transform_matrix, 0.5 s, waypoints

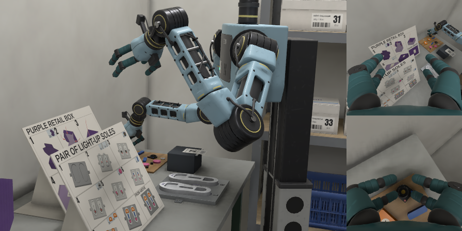R 447 -548 35, 32 -40 -86, -78 -63 0, 24, tips 19 -20 109, 19 20 109, -19 20 109, -19 -20 109. L 412 198 454, 44 -69 -57, -85 -53 0, 85, tips 19 51 131, 19 -51 131, -19 -51 131, -19 51 131. Base. Camera 383 1580 592, -7 -98 -19, -100 6 3
right matrix: 0.541 -0.777 0.321 0.447 -0.666 -0.629 -0.400 -0.548 0.513 0.003 -0.858 0.035; gripper: 0.024; thumb: 0.019 -0.020 0.109; index: 0.019 0.020 0.109; middle: -0.019 0.020 0.109; ring: -0.019 -0.020 0.109
left matrix: 0.306 -0.846 0.436 0.412 -0.485 -0.532 -0.694 0.198 0.820 0.001 -0.573 0.454; gripper: 0.085; thumb: 0.019 0.051 0.131; index: 0.019 -0.051 0.131; middle: -0.019 -0.051 0.131; ring: -0.019 0.051 0.131
base: 0.000 0.000 0.000

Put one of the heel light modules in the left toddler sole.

right matrix: 0.545 -0.773 0.325 0.448 -0.662 -0.635 -0.399 -0.546 0.515 0.003 -0.857 0.021; gripper: 0.011; thumb: 0.019 -0.015 0.109; index: 0.019 0.010 0.109; middle: -0.019 0.015 0.109; ring: -0.019 -0.015 0.109
left matrix: 0.305 -0.846 0.436 0.412 -0.485 -0.532 -0.694 0.198 0.820 0.001 -0.573 0.454; gripper: 0.086; middle: -0.019 -0.052 0.131
